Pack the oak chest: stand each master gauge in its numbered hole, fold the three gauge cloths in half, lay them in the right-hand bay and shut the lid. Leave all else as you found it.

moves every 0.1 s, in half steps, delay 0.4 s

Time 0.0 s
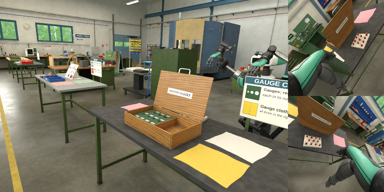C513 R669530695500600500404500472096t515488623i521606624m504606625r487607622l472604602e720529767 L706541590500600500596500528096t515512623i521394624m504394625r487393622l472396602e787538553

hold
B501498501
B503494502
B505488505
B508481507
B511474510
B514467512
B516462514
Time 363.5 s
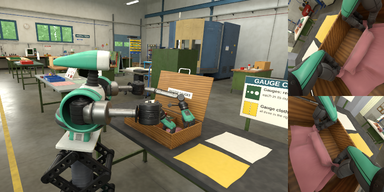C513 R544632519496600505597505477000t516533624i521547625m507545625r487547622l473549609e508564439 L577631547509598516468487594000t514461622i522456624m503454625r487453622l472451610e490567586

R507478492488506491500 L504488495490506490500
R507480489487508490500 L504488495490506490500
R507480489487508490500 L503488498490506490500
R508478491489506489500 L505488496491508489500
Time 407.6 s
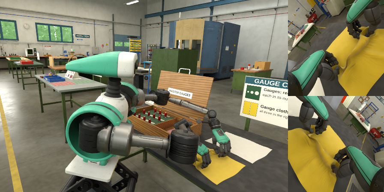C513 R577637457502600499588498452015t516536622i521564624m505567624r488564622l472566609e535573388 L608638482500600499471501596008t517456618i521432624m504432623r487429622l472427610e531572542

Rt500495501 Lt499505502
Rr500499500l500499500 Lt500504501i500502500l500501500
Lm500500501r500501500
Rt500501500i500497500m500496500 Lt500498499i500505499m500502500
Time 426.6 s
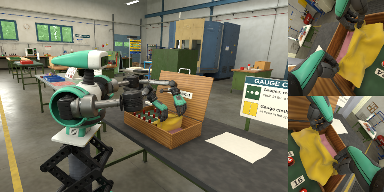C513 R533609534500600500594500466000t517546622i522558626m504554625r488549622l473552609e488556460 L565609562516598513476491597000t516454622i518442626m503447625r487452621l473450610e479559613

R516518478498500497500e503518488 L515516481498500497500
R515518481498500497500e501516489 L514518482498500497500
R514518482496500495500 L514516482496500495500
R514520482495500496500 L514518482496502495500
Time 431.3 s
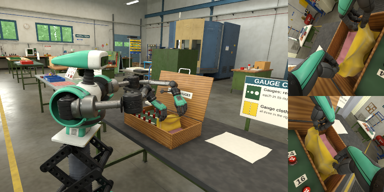C513 R531608536500600499594499465000t517546622i522558626m504554625r488549622l473552609e488559461 L566609562516598513476492597000t516454622i517442626m503447625r487452621l473450610e479560612

R519522475498500497500 L517522476
R518522474496500498500 L518520478498500497500
R517522476495498496500 L517522479496500495500
R517524476e502516483 L516522482496502495500
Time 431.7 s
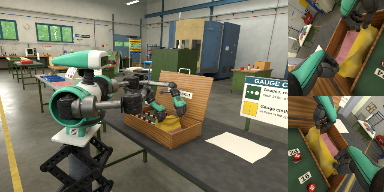C513 R529612538500600499594499465000t517546622i522558626m504554625r488549622l473552609e488560463 L565611562516598512476492597000t516454622i517442626m503447625r487452621l473450610e479561613

R517524476496500495500e502528483 L515524481496502495500
R517526476496500495500e502536486 L517526479495502496500
R517526476494500495500e500528487 L515526481494500495500
R517526476494500495500 L515526481495500494500
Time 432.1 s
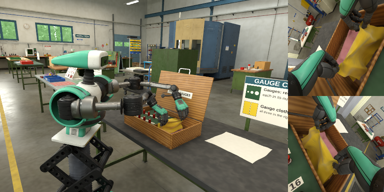C513 R534616532503600496594496466000t517546622i522558626m504554625r488549622l473552609e489561460 L569616558519598510476495597000t516454622i517442626m503447625r487452621l473450610e481562610

R516524478494500495500 L515524483495502494500
R516524478e499520488 L514524482496502495500
R516522478495500496500e497530487 L512522483496502495500
R511518481e498526491 L510518487
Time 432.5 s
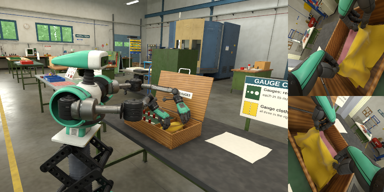C513 R537621528505600493594493466000t517546622i522558626m504554625r488549622l473552609e489567458 L573621553521598506477499597000t516454622i517442626m503447625r487452621l473450610e484565607

R506514488498500497500 L507512492
R504506495 L505504496499500498500
hold
hold
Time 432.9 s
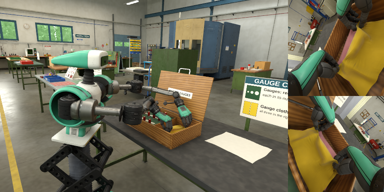C513 R541626524508599490593489466000t517546622i522558626m504554625r488549622l473552609e489571456 L575626550524597503478502598000t516454622i517442626m503447625r487452621l473450610e485568605

hold
R500500497
hold
hold
hold
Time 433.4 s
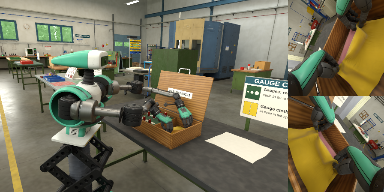C513 R541627523509599490593488466000t517546622i522558626m504554625r488549622l473552609e489572455 L576627549525597503479503598000t516454622i517442626m503447625r487452621l473450610e486569604

hold
R500500497
R502500496t501513494i499487495m500496498r500503500l499503501 L502498499t502485493i502516494m501504498r500497501l499497500
R504500492t499497500i499499498m500506500r500508500l499509501 L503498498t500503499i503503497m501494499r500492500l498489501
R505498491t498481502i499510499m500515500r500520501l499515501 L503496498t499519502i503490499m501488500r499481501l499482501
R505498491t498476503i499513500m500516501r500516500l500514500 L502496496t498524502i502487499m500487499r500478501l500483500
R507498492t499480502i500513500m500512500r500509499 L504496495t498521502i501487500m500487500r501486500l501491499
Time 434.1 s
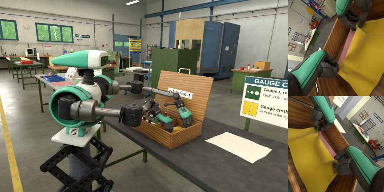C513 R541627522509599490593488466000t517546622i522558626m504554625r488549622l473552609e489572455 L576627549525597503479503598000t516454622i517442626m503447625r487452621l473450610e486569604

R507498492t500491501i500505500m500505500r500506499l501508499 L504498495t499509501i500494500m500493501r501494499l501493499
R507498492t500498500i500501500 L504498495i500499500l501495499
R507498492 L502498493
R505498494
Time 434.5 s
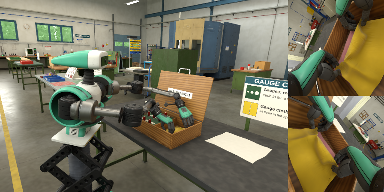C513 R542627521509599489593488466021t515531624i521566625m504567625r488566622l472566610e489572454 L577627548525597503478503598019t516469624i521434625m504436625r487434623l471434610e487569603

R505498494 L502498496
hold
R500498497
hold
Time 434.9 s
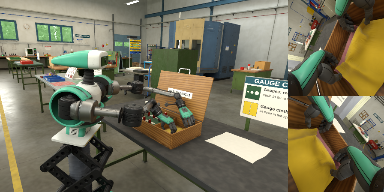C513 R544627519509599489593488466035t515522624i521572625m504571625r488572621l473573609e489572453 L578627547525597503479503598035t515478624i521429625m504429626r488428622l473427609e487569602

L500498500
hold
hold
hold
